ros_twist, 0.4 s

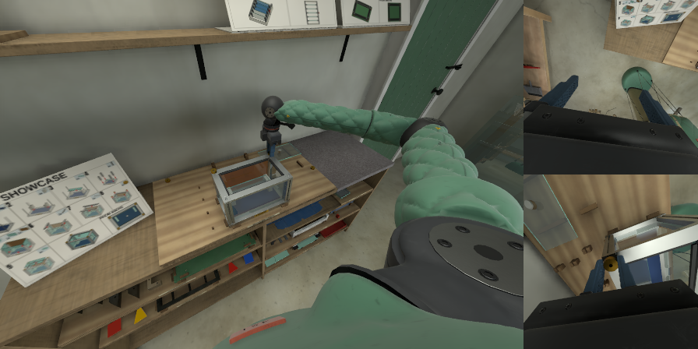R 703 -373 1050, 0 0 -100, -99 13 0, 24. L 496 601 1434, 0 0 -100, 0 -100 0, 110. Base. Head -27 43. Camera 134 -37 1536, 64 -33 -69, -45 -89 0

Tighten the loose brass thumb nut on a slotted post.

right_twist: {linear: {x: 0.001, y: -0.001, z: 0.000}, angular: {x: 0.00, y: -0.01, z: 0.09}}
right_gripper: {position: 0.039}
left_twist: {linear: {x: 0.000, y: 0.000, z: 0.000}, angular: {x: 0.00, y: 0.00, z: 0.00}}
left_gripper: {position: 0.110}
cmd_vel: {linear: {x: 0.000, y: 0.000}, angular: {z: 0.000}}
head: {pan: 0.00, tilt: 0.00}
